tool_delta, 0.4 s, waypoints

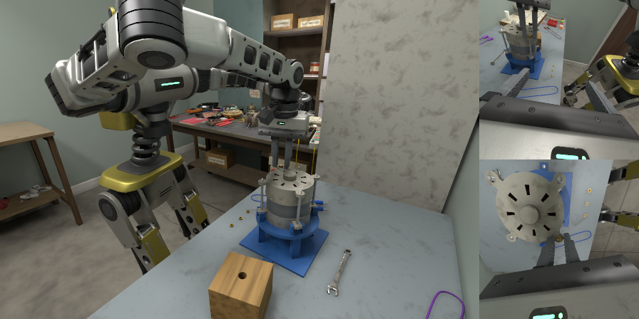R 100 239 541, 0 100 0, -92 0 39, 19. L 123 228 757, -56 35 -75, -80 0 60, 110. Base. Camera 426, -1 39 92, 100 2 0

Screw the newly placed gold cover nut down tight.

R501500500500500442500 L500500500 B500500500
